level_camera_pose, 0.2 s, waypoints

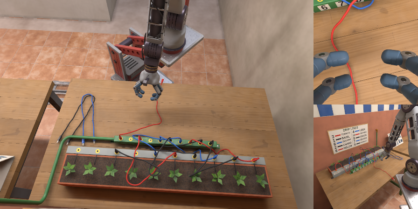R -38 800 493, -13 90 -42, -96 -2 26, 40, tips 18 -28 130, 18 27 131, -18 28 131, -18 -28 131. Base. Camera 939, 1 87 49, 100 -1 0
R490700373487590458404498526040t500500500i500500500m500500500r500500500 B500500500

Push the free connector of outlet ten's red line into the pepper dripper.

R496709383493597477404499528040
